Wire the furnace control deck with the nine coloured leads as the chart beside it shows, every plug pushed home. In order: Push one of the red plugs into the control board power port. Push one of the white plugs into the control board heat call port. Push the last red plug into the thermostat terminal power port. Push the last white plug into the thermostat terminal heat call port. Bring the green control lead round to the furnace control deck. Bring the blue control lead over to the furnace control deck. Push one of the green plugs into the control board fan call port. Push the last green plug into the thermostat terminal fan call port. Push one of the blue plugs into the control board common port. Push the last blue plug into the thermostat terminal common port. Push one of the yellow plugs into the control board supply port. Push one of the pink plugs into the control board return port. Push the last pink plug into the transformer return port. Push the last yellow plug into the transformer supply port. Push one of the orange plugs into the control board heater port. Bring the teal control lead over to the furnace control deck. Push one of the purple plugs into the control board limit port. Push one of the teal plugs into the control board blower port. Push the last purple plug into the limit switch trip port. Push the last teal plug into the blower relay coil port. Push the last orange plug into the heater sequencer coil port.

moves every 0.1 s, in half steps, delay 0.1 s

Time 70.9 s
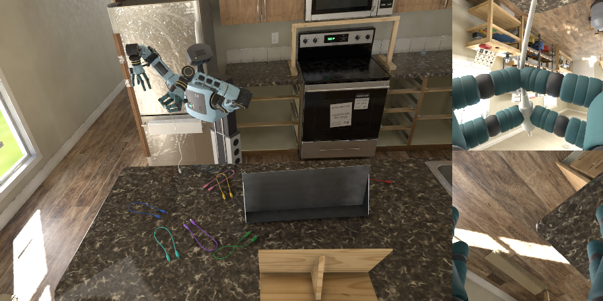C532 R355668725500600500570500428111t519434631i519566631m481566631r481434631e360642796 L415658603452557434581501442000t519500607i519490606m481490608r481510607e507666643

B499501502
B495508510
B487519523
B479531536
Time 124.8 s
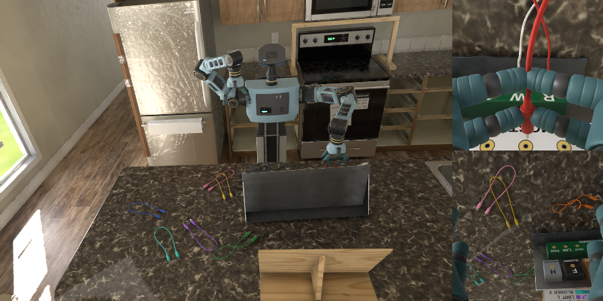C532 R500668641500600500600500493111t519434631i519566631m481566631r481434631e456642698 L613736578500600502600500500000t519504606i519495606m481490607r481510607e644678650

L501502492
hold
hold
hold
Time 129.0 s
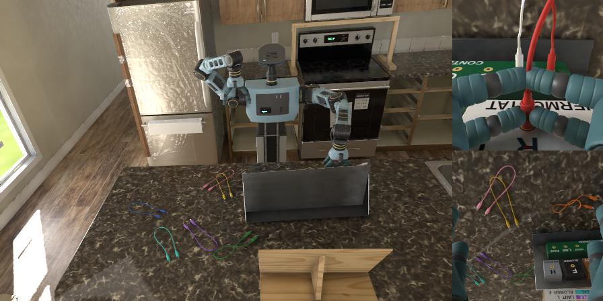C532 R500668641500600500600500493111t519434631i519566631m481566631r481434631e456642698 L613737569499600502600501500000t519504607i519494607m481491607r481509607e632683643

L500500504
L500502504t500493493i500513488m500513488r500487488
L501504506t500507500i500498498m500499498r500501498
Lt500515503i500483503m500486503r500514503
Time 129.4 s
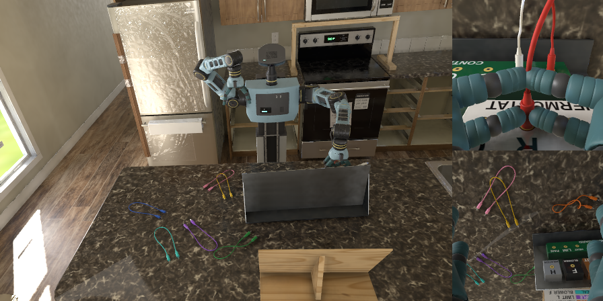C532 R500668642500600500600500493111t519434631i519566631m481566631r481434631e456642698 L613737569499600502600501500000t519504607i519494607m481491607r481509607e632683643

Lt500519503i500479503m500483503r500517503
Lt500519503i500480503m500481504r500519504
Lt500510501i500490501m500491502r500509502
Li500497500
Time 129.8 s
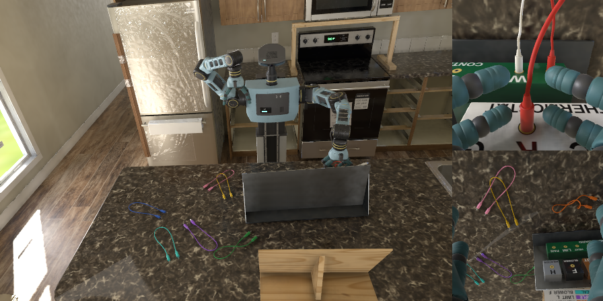C532 R500668642500600500600500493111t519434631i519566631m481566631r481434631e456642698 L613738570499600502600501500030t519523610i519477610m481477610r481523610e632683643

hold
Lt499500500
Lt499500500
L500496504t501500500
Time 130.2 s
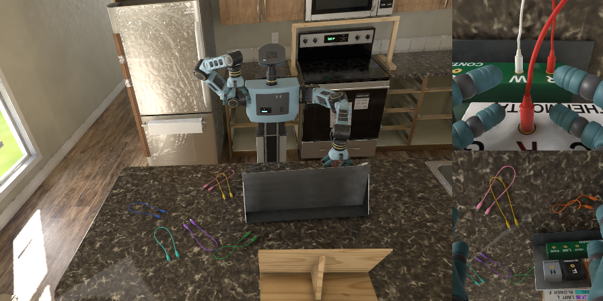C532 R500668642500600500600500493111t519434631i519566631m481566631r481434631e456642698 L613738570499600502600501500036t518526610i519474610m481474611r481526611e632683643

L501490506t501500500
L500476518
L501460530
L501438550496500498500
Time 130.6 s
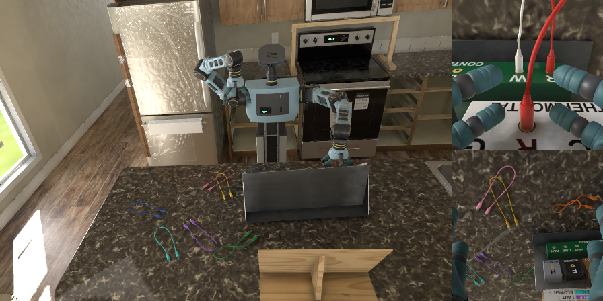C532 R500668641500600500600500493111t519434631i519566631m481566631r481434631e456642698 L613737570499600502600501500036t519526610i519474610m481474611r481526611e633682644

L500420566490500499500
L501402576476500500500
L499388580462500500500
L499386576452500500500
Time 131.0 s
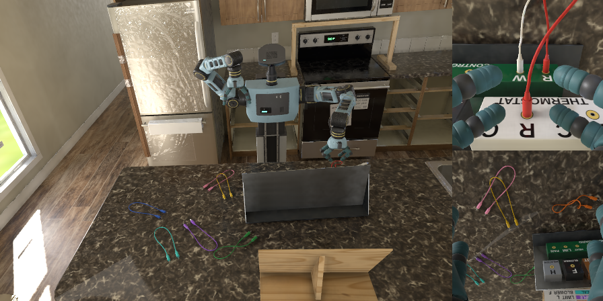C532 R500668641500600500600500493111t519434631i519566631m481566631r481434631e456642698 L613725578500600496600500500036t519526610i519474610m481474611r481526611e644674651

L496388569448500501500
L497406555454500500500
L498428538464500501500
L498456524478500500500
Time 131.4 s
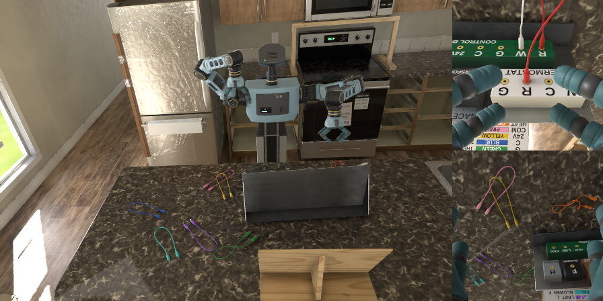C532 R500668642500600500600500493111t519434631i519566631m481566631r481434631e456642698 L613708589500595469600500500036t519526610i519474610m481474611r481526611e659669665

hold
hold
hold
hold
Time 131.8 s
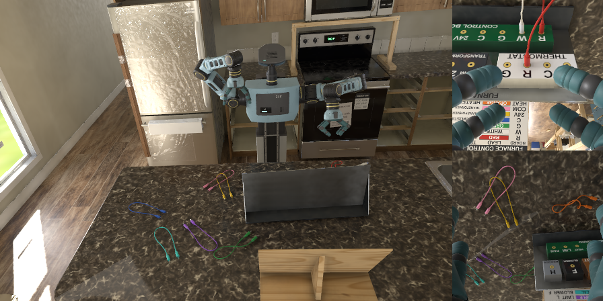C532 R500668641500600500600500493111t519434631i519566631m481566631r481434631e456642697 L613703591500592460600500500036t519526610i519474610m481474611r481526611e662669669

hold
L496498502500502502500
L486502501501506506500
L470508499499512512500
L450516499500520518500
